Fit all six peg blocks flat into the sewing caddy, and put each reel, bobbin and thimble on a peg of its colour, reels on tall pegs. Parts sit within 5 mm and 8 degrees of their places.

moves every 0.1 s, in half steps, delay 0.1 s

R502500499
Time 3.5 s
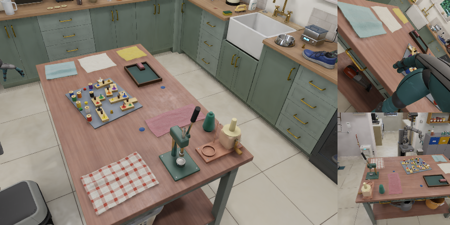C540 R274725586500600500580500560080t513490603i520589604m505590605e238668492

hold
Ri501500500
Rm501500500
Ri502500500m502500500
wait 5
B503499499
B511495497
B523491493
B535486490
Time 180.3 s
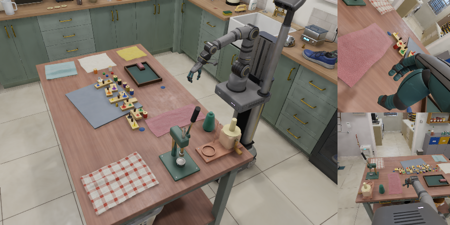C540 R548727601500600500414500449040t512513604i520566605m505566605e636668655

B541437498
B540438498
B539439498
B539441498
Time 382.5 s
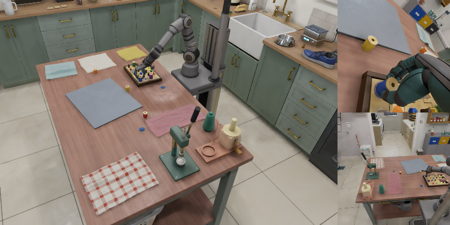C540 R461754642501600500400501505021t512522604i520555605m506556604e536670693

Rt500499500i500501500m500501500
Rt500498500i500501500m500502500
Rt500498500i500502499m500503500
R500498500t500497500i500503500m500503500
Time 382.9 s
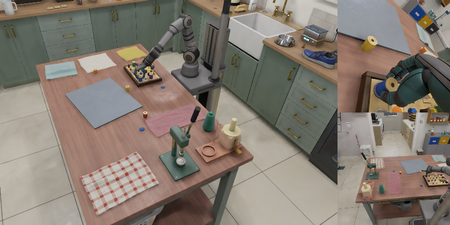C540 R461754642501600500400501505025t513520604i520557605m506558605e536670693

R500490500t500495500i500506500m500505500
R497482499
R488470492i500504500
R476464478
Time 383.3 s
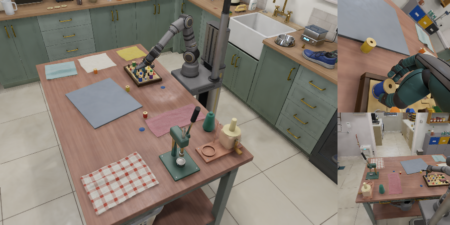C540 R461752642501600500400501505034t512516604i520562605m506563605e537670692

R454470456e428524515
R435484438e395542507
R423502428501500502500e384556487
R424514426e398562469
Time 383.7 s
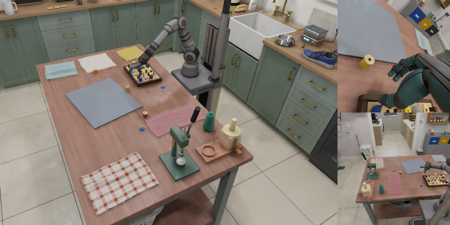C540 R452747634501600500400501505036t512515604i520563605m506564605e526674694

R437528437
R453538455
R472538475
R486530488
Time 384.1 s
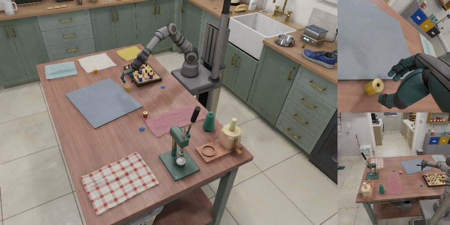C540 R441752623501600501400501505036t512515604i520563605m506564605e510684688

R497516497
R500508500
hold
hold
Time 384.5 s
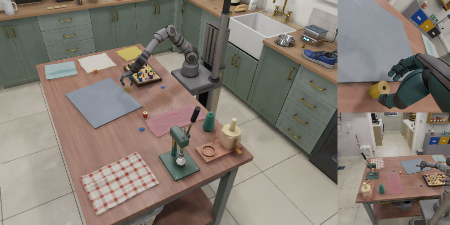C540 R440756622500600501400500505036t512515604i520563605m506564605e508687686

R501504502
R500510500
R498518501498500501500
R500524500
R501522502
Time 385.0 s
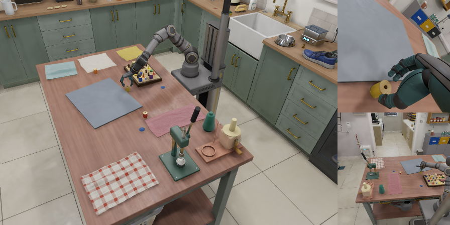C540 R440757622500600500400500505036t512515604i520563605m506564605e508687686

R501518502
hold
R498504501
hold
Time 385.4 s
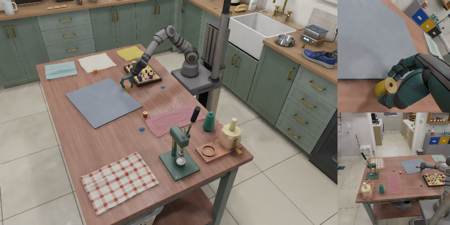C540 R440761622500600500400500505036t512515604i520563605m506564605e507688685

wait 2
R500502500t500506500i500495500m500495500
R500504500
Ri500495500
Rt500502500i500498500
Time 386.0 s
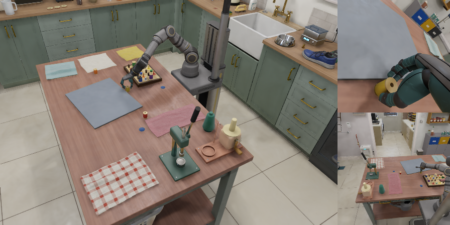C540 R440761622500600500400500505029t513519604i520560605m506560605e507688685

Rt500504500i499498500m500498500
Rt500501500i500498500
Rt500501500m500499500
Rt501505499i500497499m500498499
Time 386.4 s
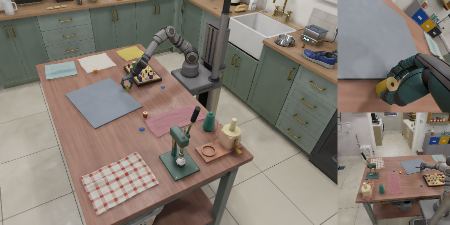C540 R440762622500600500400500505024t513521605i520558605m506558605e507688685

Rt501510498i499495499m500496499
hold
Rt501510498i499494499m499495499
hold
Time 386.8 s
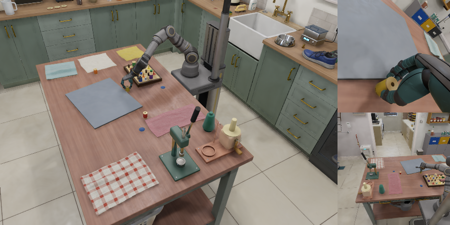C540 R440762622500600500400500505021t513523604i520557605m506557605e507688685

Rt501510497m500495498
Rt500509498m500496499
R501500502t500507498i499496499
Rt500506498m500497499
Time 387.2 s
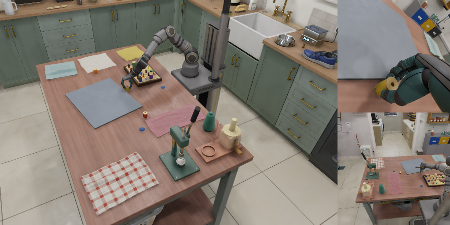C540 R440762622500600500400500505021t513523604i520556605m505557605e507688685

Rt500505499i500497499
Rt500505499m500498499
Rt500508498i500496499m500497499
Rt500510498m500496499
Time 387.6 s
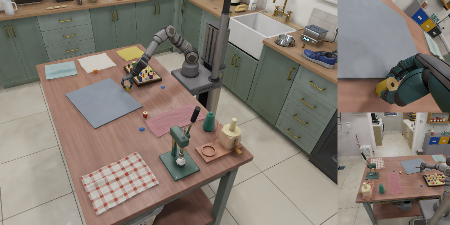C540 R440762622500600500400500505021t513522604i520556605m505557605e507688685

R500492500t501511498i499495499
R500480500m500495499
R501460502500502500500
R500438504500506500500t501510497
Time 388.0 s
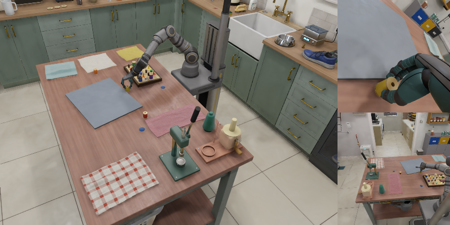C540 R441760622500600500400500505020t512523604i521556605m505557605e507687685

R506422515500516500500e521480509
R515416531500528500500
R527430554500538500500
R537454573500540500500
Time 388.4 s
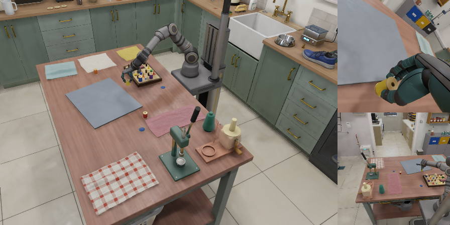C540 R442748624500600500401500514020t513523604i520556605m505557605e511684687

R544478586502542499500
R548490590501542497500
R549496592501542497500
R547498593500542500500
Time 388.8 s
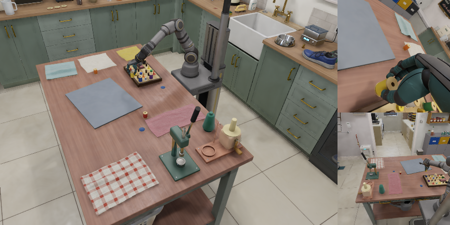C540 R449741639500600500408500539020t513523604i520556605m505557605e523676690

R548500595500542500500
R547500593502544499500
R547498593501544497500
R545498594501544497500
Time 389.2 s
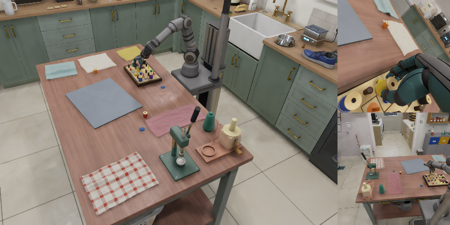C540 R458741656499600499422500562020t513523604i520556605m505557605e537670691

R547498593499542498500
R547500593500542500500
R546504589502538499500
R541510583502530499500e552504474
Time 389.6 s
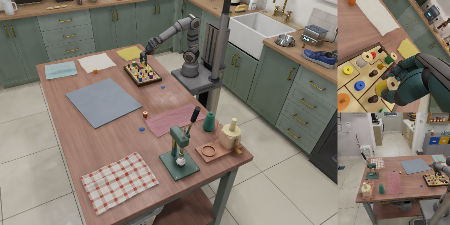C540 R467741673500600499442501581020t513523604i520556605m505557605e551668687

R531518565501520497500e537504478
R519524540
R507524517
hold
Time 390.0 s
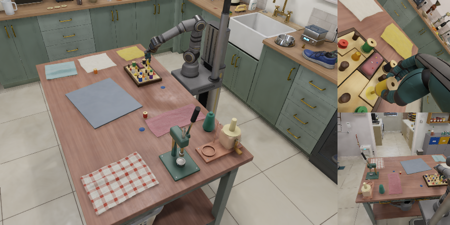C540 R473744685500600499455501589020t513523604i520556605m505557605e558669683

hold
hold
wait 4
Rt500509498i498494499m500494498
hold
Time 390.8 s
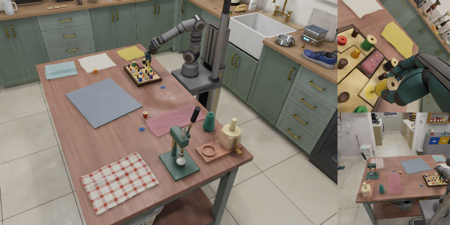C540 R473746686500600500455500589020t513523604i520556605m505557605e557669683

hold
R496502500
R496506500504500500500
R496510500
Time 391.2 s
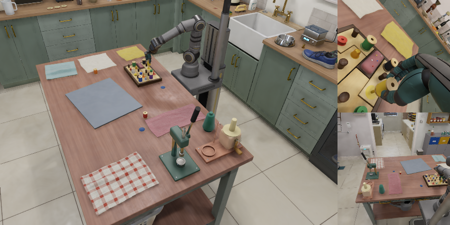C540 R473746686500600500455500589020t512523604i519555606m505556605e557669684

R497510499
R498510501
R498510501
R498512501
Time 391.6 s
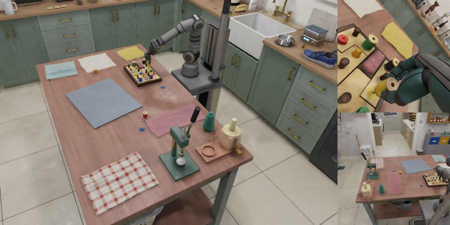C540 R473747686500600502455499589020t512523604i519555606m505556605e555669684

R500512500
R500512500
R500512500
R498512501
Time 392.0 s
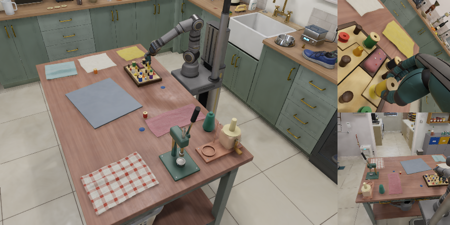C540 R473750686500600502455499589020t512523604i519555606m505556605e554669685

R498512501
R498512501
R498512501
R498510501
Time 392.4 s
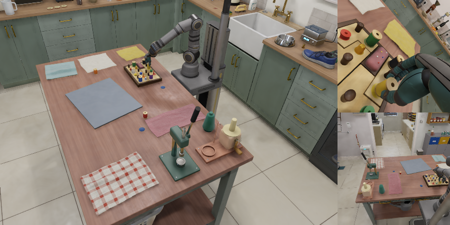C540 R473752686500600502455499589020t512523604i519555606m505556605e552669686

R498510501
R498508501
R500506500
hold
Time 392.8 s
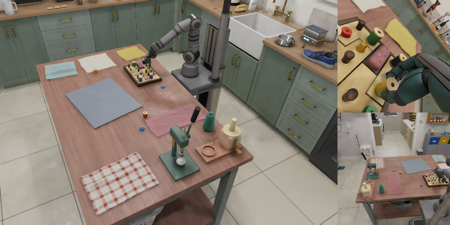C540 R473754686500600502455499589020t512523604i519555606m505556605e551669687

hold
hold
R498498501t500505499i500497499m500497499
Rt500499500i500499500m500499500
R498496501i500501500m500501500
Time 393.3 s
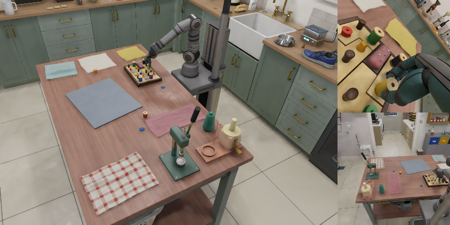C540 R473754686500600502455499589021t512522604i520555606m505556605e551669686

Rt500499500i500502500m500502500
Rt500499500i500503500m500503500
R498498501t500498500i500503500m500503500
R497490499t500492500i500509500m500508500
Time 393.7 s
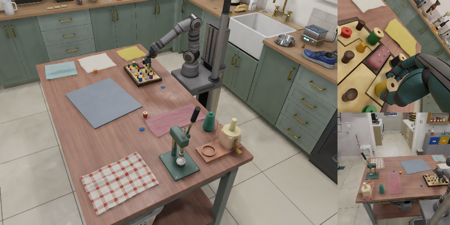C540 R473754686500600502455499589025t512520605i520557606m505558605e551669686

R496480500
R480466498502498499500
R458460498503494501500t501498500
R426468494504484505500
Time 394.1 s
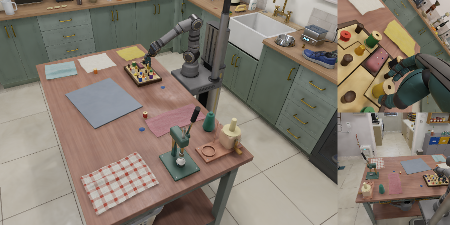C540 R472750686500600502454498589039t512513605i520566606m505566605e552669686

R401484491506474508500
R387496488506468510500
R382502488507464512500
R382504488508460514500
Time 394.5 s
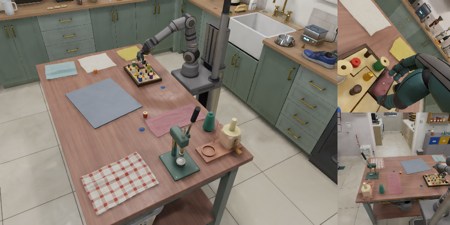C540 R456746684496600505443494582041t513513605i520566606m505566605e540669692

R382504486506460515500
R384504485506460515500e428532530
R384504487508460514500e429536527
R385504489509460516500e434540523
